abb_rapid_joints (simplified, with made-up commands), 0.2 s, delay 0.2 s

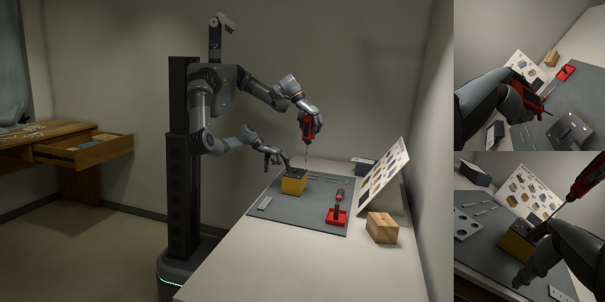R joints 15 45 -78 124 -33 -82 95, 406 -64 104, 31 -1 -95, 95 -6 31, 90, tips 17 -13 122, 28 91 127, 6 95 127, -13 40 66. L joints 59 20 -58 108 27 -94 62, 532 -107 307, 5 4 -100, -95 32 -4, 35, tips 5 -21 122, 26 -70 124, 6 -75 125, -14 -67 121. Torso joints 691. Base. Camera 653 -1564 613, -31 91 -28, 94 33 3
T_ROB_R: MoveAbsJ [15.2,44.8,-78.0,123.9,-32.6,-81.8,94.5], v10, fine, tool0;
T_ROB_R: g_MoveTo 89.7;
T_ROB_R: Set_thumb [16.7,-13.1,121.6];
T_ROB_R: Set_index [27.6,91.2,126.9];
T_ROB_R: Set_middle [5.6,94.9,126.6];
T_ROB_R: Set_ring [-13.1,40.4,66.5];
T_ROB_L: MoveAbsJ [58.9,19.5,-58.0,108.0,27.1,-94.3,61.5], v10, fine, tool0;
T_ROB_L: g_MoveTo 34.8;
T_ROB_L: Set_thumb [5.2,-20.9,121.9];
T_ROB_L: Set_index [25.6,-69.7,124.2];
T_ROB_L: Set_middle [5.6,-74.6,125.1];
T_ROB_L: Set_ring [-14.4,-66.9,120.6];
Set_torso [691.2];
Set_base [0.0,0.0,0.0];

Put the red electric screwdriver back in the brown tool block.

T_ROB_R: MoveAbsJ [11.9,57.1,-75.1,135.9,-31.2,-81.0,94.2], v300, fine, tool0;
T_ROB_R: g_MoveTo 96.0;
T_ROB_R: Set_thumb [16.9,-12.5,121.6];
T_ROB_R: Set_index [29.1,105.9,123.6];
T_ROB_R: Set_middle [5.6,106.3,124.7];
T_ROB_R: Set_ring [-13.2,40.4,66.6];
T_ROB_L: MoveAbsJ [59.0,20.3,-57.6,107.8,27.6,-92.9,60.0], v20, fine, tool0;
T_ROB_L: g_MoveTo 19.5;
T_ROB_L: Set_thumb [16.1,-52.9,112.0];
T_ROB_L: Set_index [24.6,-53.5,119.2];
T_ROB_L: Set_middle [5.6,-61.5,121.1];
T_ROB_L: Set_ring [-14.3,-62.6,119.6];
